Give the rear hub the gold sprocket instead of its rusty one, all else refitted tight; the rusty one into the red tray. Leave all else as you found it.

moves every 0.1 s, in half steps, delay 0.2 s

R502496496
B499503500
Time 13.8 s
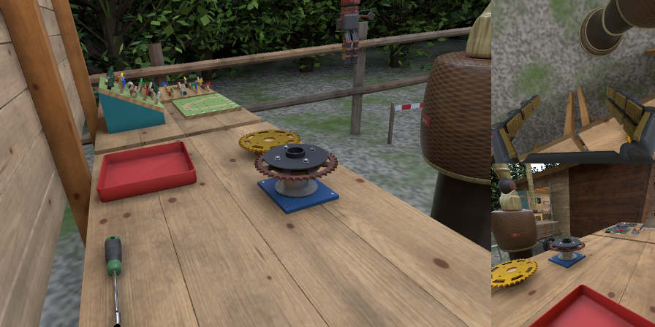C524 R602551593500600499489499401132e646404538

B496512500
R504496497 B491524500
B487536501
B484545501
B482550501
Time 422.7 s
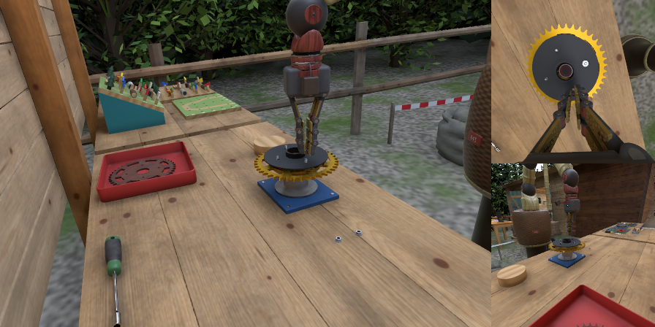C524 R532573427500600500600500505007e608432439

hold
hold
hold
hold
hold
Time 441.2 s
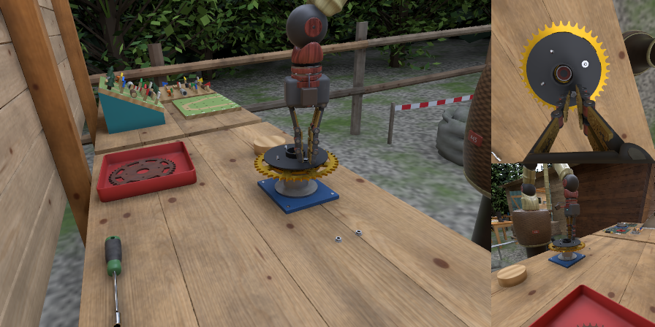C524 R532577427500600500600500504008e607434439

hold
hold
hold
R504498502500550500500
R503498504498600499500
R503498504498628499500
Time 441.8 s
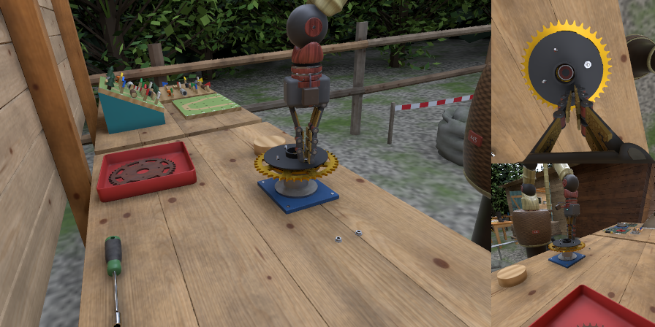C524 R532577427499600500600501504007e607434439

R503498504498628499500
R503498504500628500500
R504498502500630500500
R504498502497630501500
R504498502497628501500
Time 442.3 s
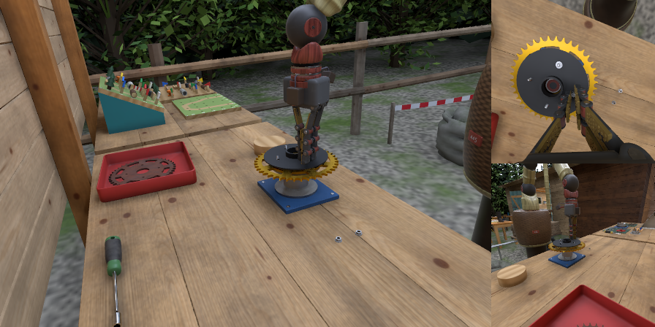C524 R532577427500600500551500414007e607434439

R504498502497628501500
R504498502500630500500
R504498502500630500500
R504498502499630502500
R504498502497628501500
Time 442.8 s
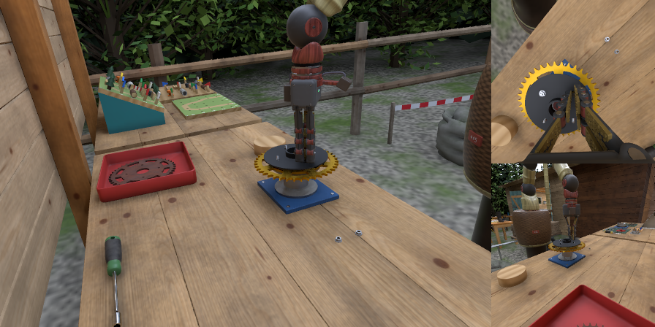C524 R532577427500600500455500411007e607434439

R504498502497620501512
R502496501500580500500
R502496501500534500500
hold
R501496503499500502500
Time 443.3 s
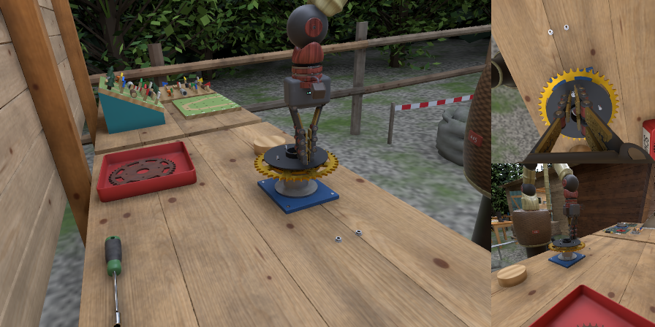C524 R532577427500600500401500490007e607434439

hold
hold
hold
hold
hold
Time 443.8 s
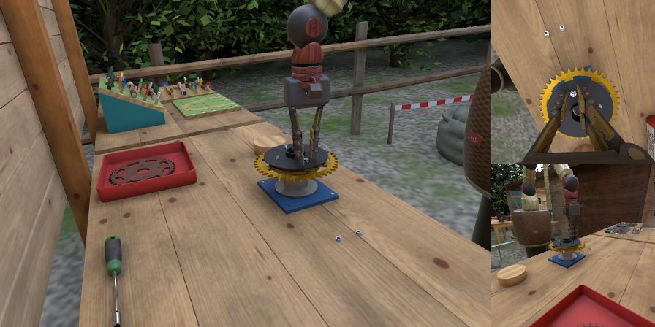C524 R532577427500600500400500492019e607434439

R504496502500492500500
R502496501500450500500
R502496501500404500500
R502496501500378500500
R503498504502372501500
R503498504502372501500
R504496502502370501500
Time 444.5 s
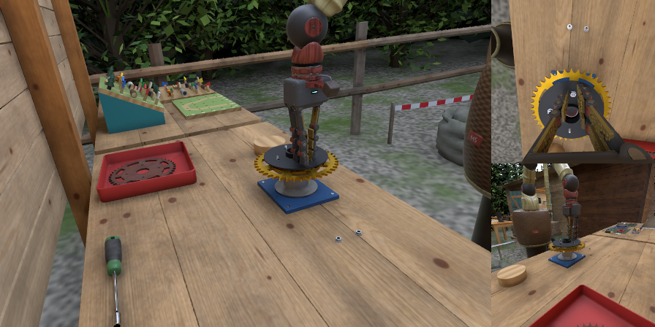C524 R532577427500600500425500434019e607434439

R502496501501370498500
R502496501501370498500
R501496503500372500500
R501496503500372500500
R504496502502372501500
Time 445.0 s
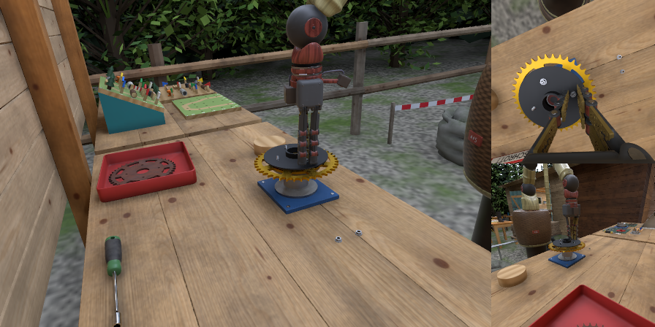C524 R532577427500600500526500404019e607434439

R504496502502370501488
R504496502500370500500
R504496502500380500481
R502498501500422500500
R502496501500466500500
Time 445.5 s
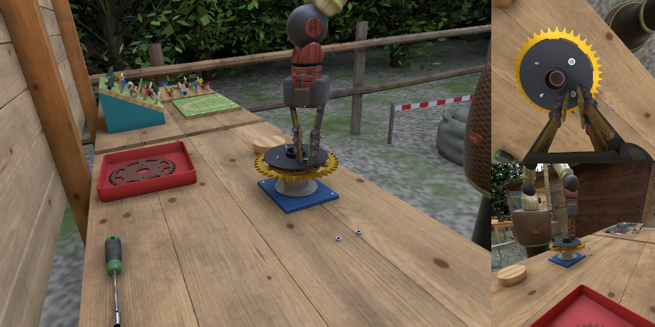C524 R532577427500600500598500481019e607434439

hold
hold
hold
hold
hold
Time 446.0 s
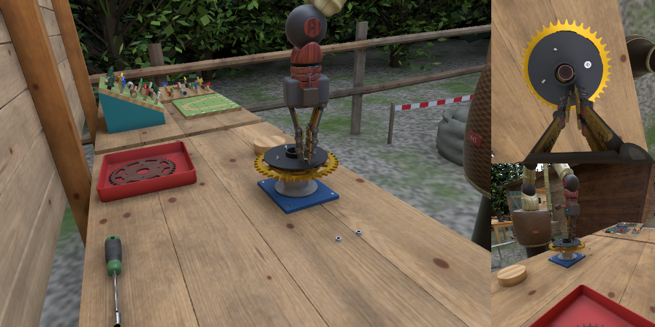C524 R532577427500600500600500505007e607434439

R504498502500550500500
R503498504500600500500
R503498504500628500500
R503498504497628501500
R503498504497628501500
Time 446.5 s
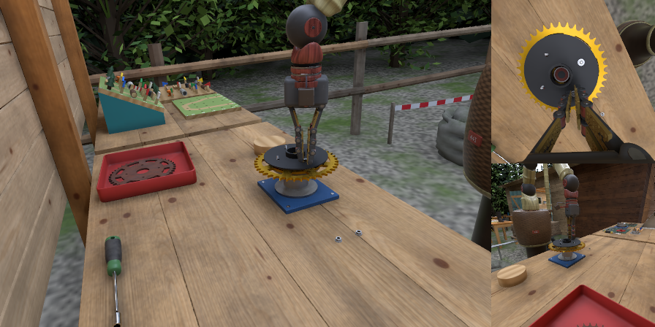C524 R532577427500600500593500463007e607434439

R504498502497628501500
R504498502498630499500
R504498502498630499500
R504498502498630499500
R504498502499628502500
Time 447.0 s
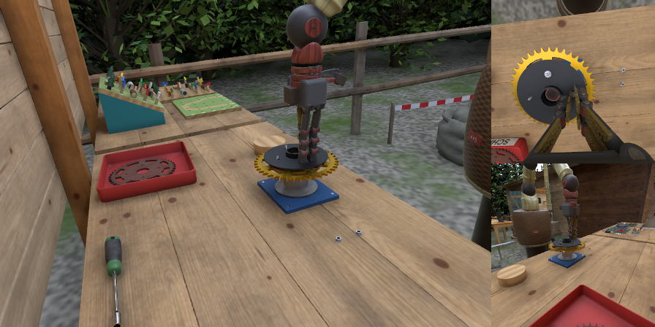C524 R532577427500600500508500400007e607434439

R504498502499628502500
R504498502499630502500
R504498502498630499500
R502498501497620501512
R502496501499580502500
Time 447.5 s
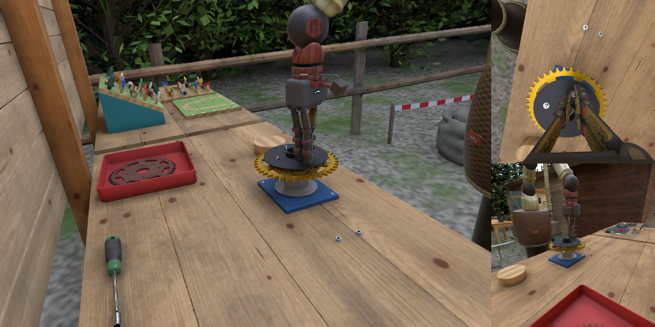C524 R532577427500600500414500449007e607434439

hold
R501496503500506500500
hold
hold
hold
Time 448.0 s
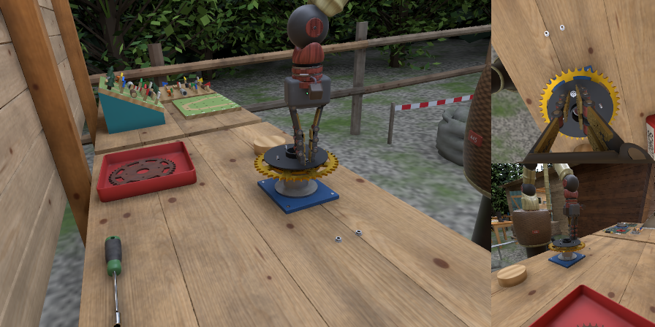C524 R532577427500600500400500493019e607434439

hold
R502496501500492500500
R502496501500450500500
R502498501500404500500
R502498501500378500500
R504496502500372500500
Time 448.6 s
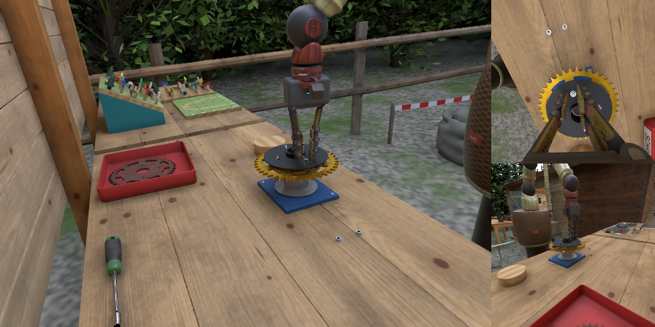C524 R532577427500600500404500472019e607434439

R503496504500372500500
R503496504500370500500
R502496501502370501500
R502496501502370501500
R502496501502372501500
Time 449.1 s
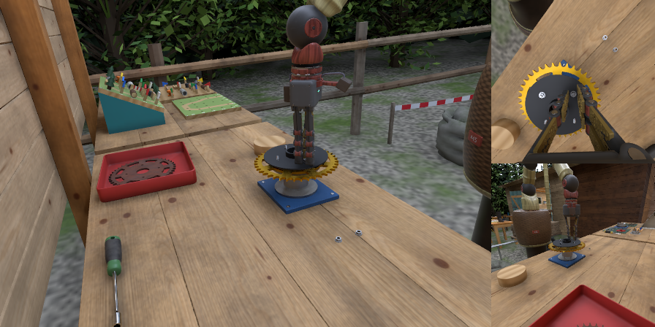C524 R532577427500600500482500402019e607434439

R504498502500372500500
R504496502500372500500
R503496504501372498488
R501496503502370501500
R502496501502378501481
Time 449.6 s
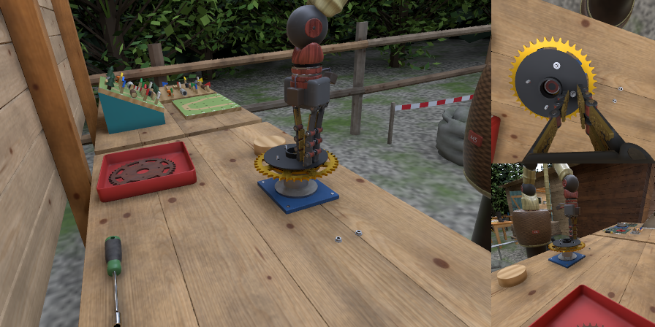C524 R532577427500600499580500440019e607434439

R504496500500420500500
R504496502500466500500
hold
hold
hold
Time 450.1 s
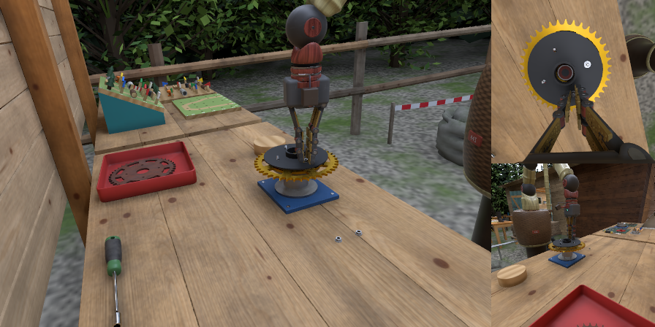C524 R532577427500600500600500506008e607434439

hold
hold
R504498502500550500500
R503498504498600499500
R503498504498628499500
R503498504498630499500
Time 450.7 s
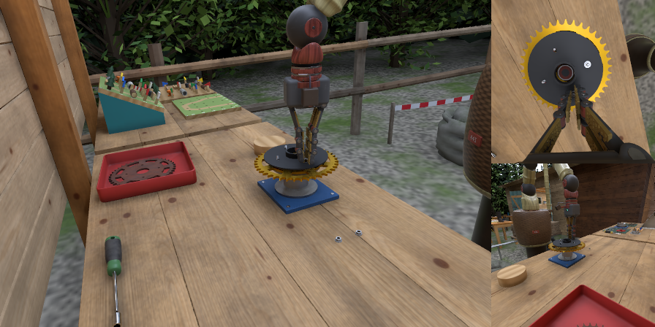C524 R532577427500600500599500485007e607434439

R503498504500630500500
R504498502500628500500
R504498502499628502500
R504498502497630501500
R504498502497630501500
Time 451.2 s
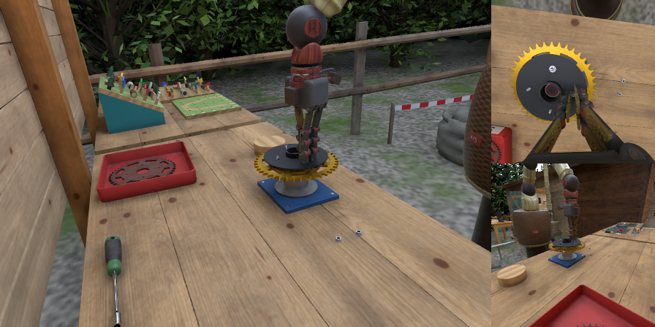C524 R532577427500600500530500405007e607434439

R504498502497628501500
R504498502500628500500
R504498502500630500500
R504498502497630501500
R502498501499620502512
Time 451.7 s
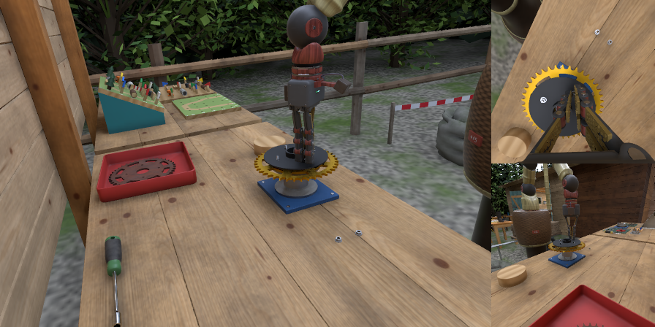C524 R532577427500600500428500431007e607434439

R502498501499580502500
hold
R501496503
R501496503500500500500
hold
